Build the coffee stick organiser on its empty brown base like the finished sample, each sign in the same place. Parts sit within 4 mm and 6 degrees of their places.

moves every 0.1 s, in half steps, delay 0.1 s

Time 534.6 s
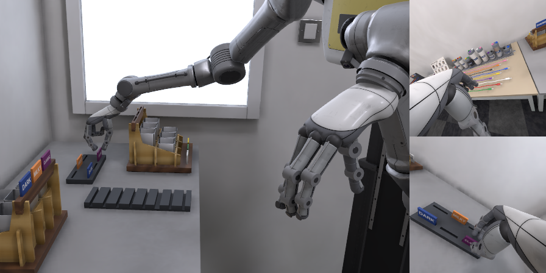C518 R413623590500599489400500496014t516536634i525566635m507565635r489544571e519546579 L543557378500600500584500555104t509510633i525388635m506387635r489387631e608576415

R502520500t501504500i500497500m500495500
R502508500
Ri500496500m500495500
R504498498t500503500i500496500m500495500
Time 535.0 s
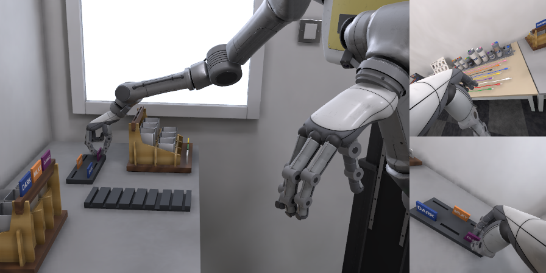C518 R413628590500599490400500496007t517539634i525563635m507561635r489544571e517547576 L543557378500600500584500555104t509510633i525388635m506387635r489387631e608576415

Rm500495500
Rt500498500i500496500m500500499
Ri500496500
Ri500496500m500501499
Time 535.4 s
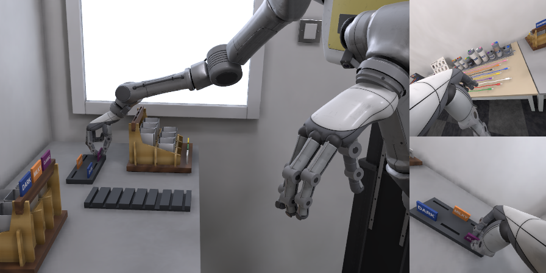C518 R413628590500599490400500496004t517539634i526559635m507559635r489544571e517547576 L543557378500600500584500555104t509510633i525388635m506387635r489387631e608576415

Rt500502500i499500500m500499500
R504494500t501507499i499499499m500497499r500500498
R504486500t501511497i499497498m500495498r500500497
R504472500t501511497i499495498m500494498r500500497
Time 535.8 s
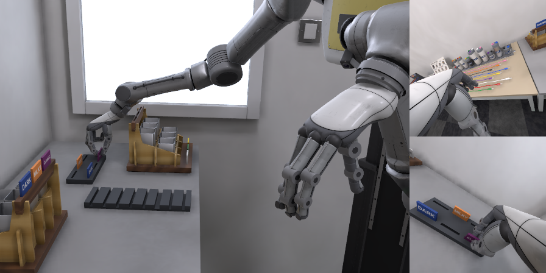C518 R413627590500599490400500496002t517540634i525559635m507559635r489544570e517547576 L543557378500600500584500555104t509510633i525388635m506387635r489387631e608576415

R506450498t501510497i499494498r500500497
R512430496502500502500t500509497r500500497
R526414496506500506500t500509497r500500497
R538402496508498510500t500509497r500500497e572498542
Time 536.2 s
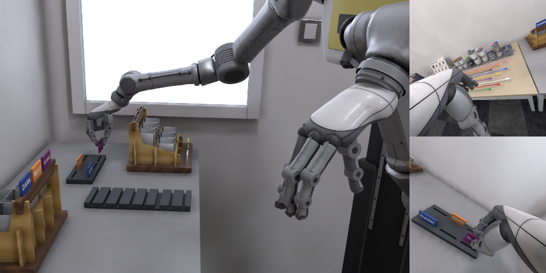C518 R414616590499600491400498496001t517541634i525558635m507558635r489544566e523546581 L543557378500600500584500555104t509510633i525388635m506387635r489387631e608576415

R552400494512498512500t500509497r500501497
R566408490516498514500t500509497i499495498r500501497
R576418486518498516500t500510497r500501497
R584426488518498518500t500510497r500501498
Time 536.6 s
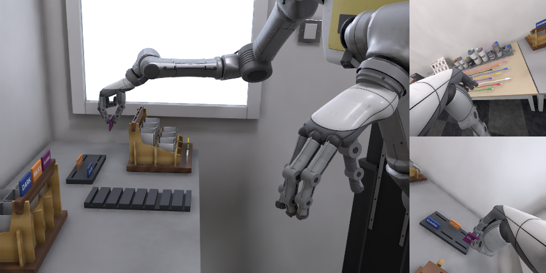C518 R426595589489599502401489494001t517541634i525558635m507558635r489545562e542546590 L543557378500600500584500555104t509510633i525388635m506387635r489387631e607576415

R584434488518496518500t500510497m499494497
R578444490518496518500t500510497r500502499
R562468492516498514500t500510497
R544492494510498510500t500510497
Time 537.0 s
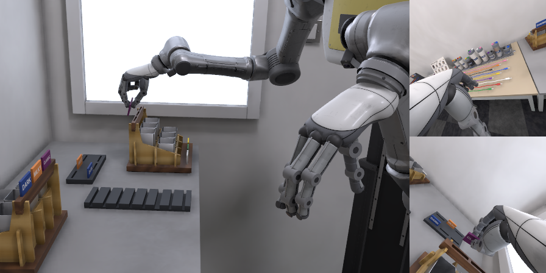C518 R443582587475596516403476490001t517541634i525558635m507557635r489546561e564548592 L543557378500600500584500555104t509510633i525388635m506387635r489387631e607576415

R524502496t500510496
R510502498502500500500t500510496
Rt500510497
R502498500t500510497
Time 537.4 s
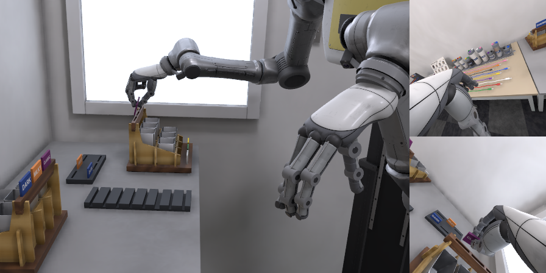C518 R447582587472594519404474489001t517541634i525558635m507557635r489547560e571550590 L543557378500600500584500555104t509510633i525388635m506387635r489387631e607576415

Rt500510497
R502504500502496500500t500510497
R500512498506494500500t500510497
R500514498t500510497
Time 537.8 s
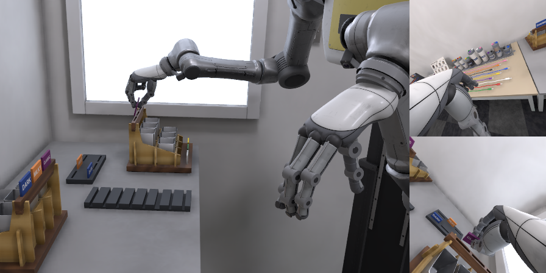C518 R446583587472594520404474486001t517541634i525558635m507557635r489547560e571550590 L543557378500600500584500555104t509510633i525388635m506387635r489387631e607576415

R500514498t500510497
R502510496t500510496
R504506494t500510496
R506502496500500496500t500510497
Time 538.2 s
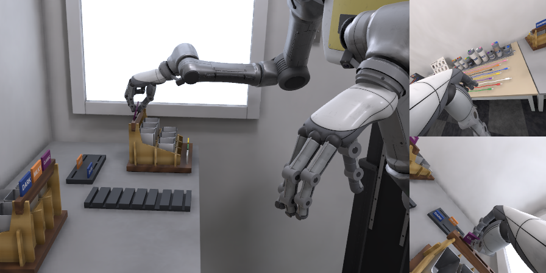C518 R446586587472594521404474485001t517541634i525558635m507557635r489547560e571551589 L543557378500600500584500555104t509510633i525388635m506387635r489387631e607576415

R504500496500502490500t500510497
R498500496496506482500t500510497i499496498
R492500498488508474500t500510497
R490500500482508470500t500510497
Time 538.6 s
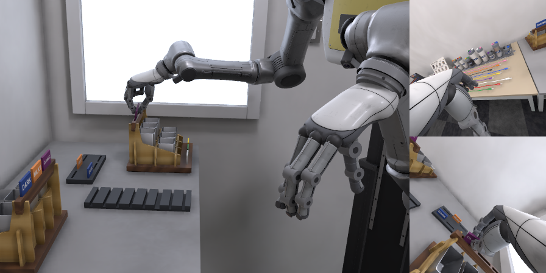C518 R446587586482597519402484489001t517541634i525558635m507557635r489547560e568550590 L543557378500600500584500555104t509510633i525388635m506387635r489387631e607576415

R490500502480506470500t500510497
R494500504474502480500t500510497
R500502508472502494500t500510497e490488508
R504504508476500500500t500509497e502498500
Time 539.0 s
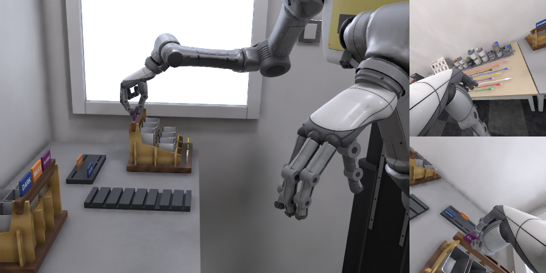C518 R444588586501600502400501493001t517541634i525558635m507557635r489547560e557542597 L543557378500600500584500555104t509510633i525388635m506387635r489387631e607576415

R504504506484500500500t500509497
R502506506492500500500t500510497i499496499
R500504502t500510497
Rt500509497
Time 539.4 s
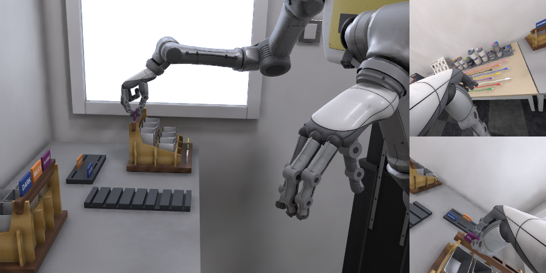C518 R444590587501600491400500493001t517541634i525558635m507557635r489547560e557542597 L543557378500600500584500555104t509510633i525388635m506387635r489387631e608576415

Rt500509497
Rt500510497
Rt499510497
Rt500507498i500497499m500496498
Rt500502499i500499499m500499499
Rt500499500i500501500m500501500
hold
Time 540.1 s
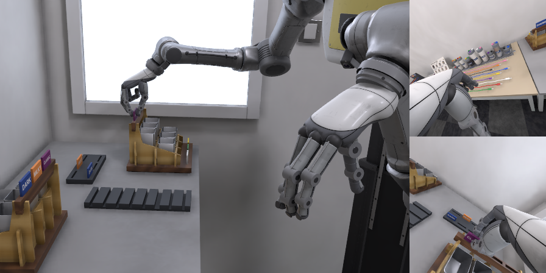C518 R444590587501600491400500493001t517540634i526558635m507557635r489547560e557542597 L543557378500600500584500555104t509510633i525388635m506387635r489387631e608576415

R504500500i500501500m500501500
Rt500499500i500501500m500501500
Rt500497500i500503500m500503500
hold
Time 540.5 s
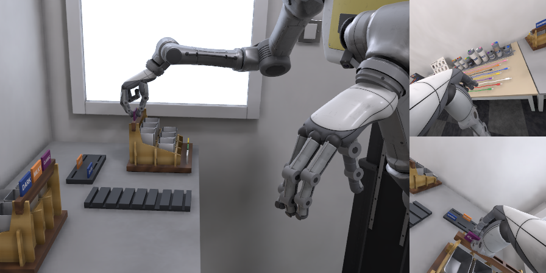C518 R445590587501600491400500493004t517539634i526560635m507559635r489547560e557542597 L543557378500600500584500555104t509510633i525388635m506387635r489387631e608576415

Ri500503500m500504500r500499503
Ri500502500m500504500r500497507
R502494498i500502500r500497507
R502482498r500498506
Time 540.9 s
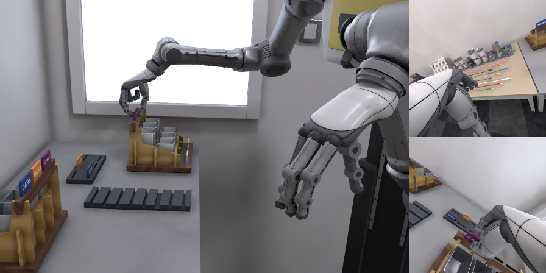C518 R445590587501600491400500493011t516536634i525563635m507563635r489545564e557542597 L543557378500600500584500555104t509510633i525388635m506387635r489387631e608576415

R502466500t500499500i500502500m500501500r500499504
R498446498r500500503
R486438494
R458472486502502500500
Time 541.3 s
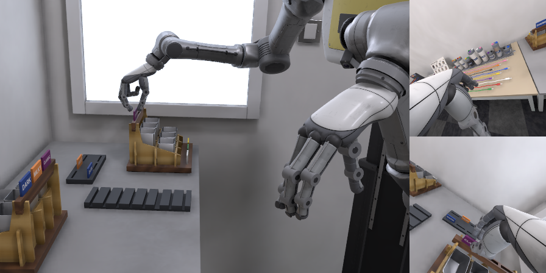C518 R444583587500600492400500493013t516536634i525565635m507565635r489543570e557539599 L543557378500600500584500555104t509510633i525388635m506387635r489387631e608576415

R430516476504502500500
R422550474506502500500
R428566474
R434572476504502502500
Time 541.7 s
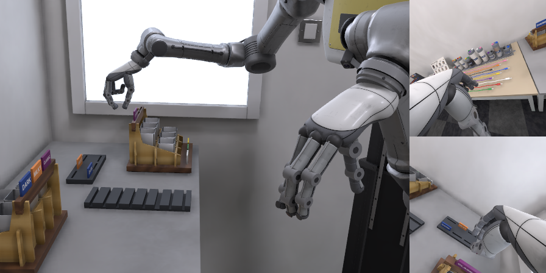C518 R431585582501600494400501494014t516535634i525566635m507565635r489544571e543541595 L543557378500600500584500555104t509510633i525388635m506387635r489387631e608576415

R436572476506502502500
R436572476
R434572476504502502500
R438570478506502502500
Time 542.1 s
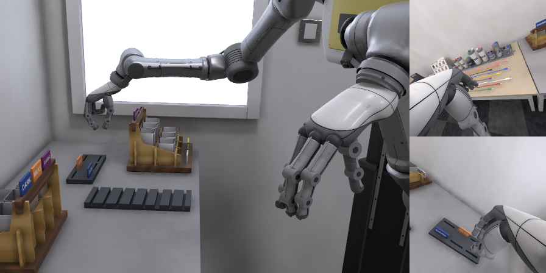C518 R416601577501600496400501495014t516535634i525566635m507565635r489544571e528547584 L543557378500600500584500555104t509510633i525388635m506387635r489387631e608576415

R444564478
R456550482504500504500
R470534488
R488518494
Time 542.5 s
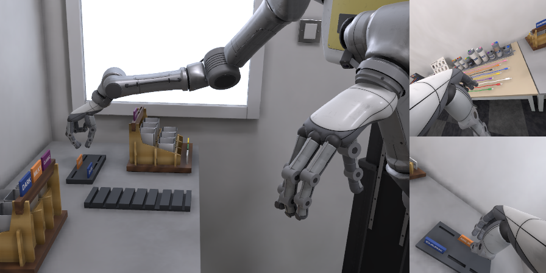C518 R403616573501600499400501496014t516535634i525566635m507565635r489544571e514549571 L543557378500600500584500555104t509510633i525388635m506387635r489387631e608576415

hold
R504498498
hold
R502500500
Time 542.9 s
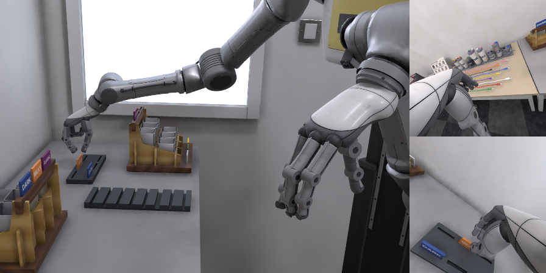C518 R401618572500600499400500496014t516535634i525566635m507565635r489544571e512549568 L543557378500600500584500555104t509510633i525388635m506387635r489387631e608576415

R502516500502500500500
R502532498
R502538498
R502532498500500502500t500501500i500499500m500499500
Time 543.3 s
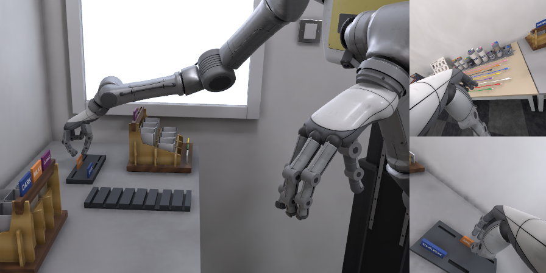C518 R401622572500600500400500496014t516535634i525566635m507565635r489544571e510550566 L543557378500600500584500555104t509510633i525388635m506387635r489387631e608576415

R504520500t501504500i500496500m500496500
R504508500
Rt501504500i500496500m500496500
Rt500503500i500496500m500496500
